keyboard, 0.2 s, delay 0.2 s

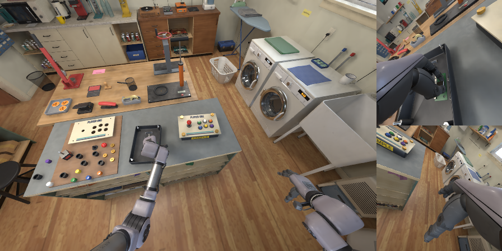R 459 661 81, 0 100 0, 20 0 98, 96, tips 15 -12 123, 26 105 124, 5 106 125, -16 106 122, -40 102 103. L -220 789 341, 0 100 0, 38 0 -92, 2, tips 15 -35 124, 21 -58 125, 5 -45 62, -12 -42 56, -28 -40 51. Base. Head 11 57. Camera 855, 0 84 54, 100 0 0

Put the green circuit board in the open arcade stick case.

L> f5 x2
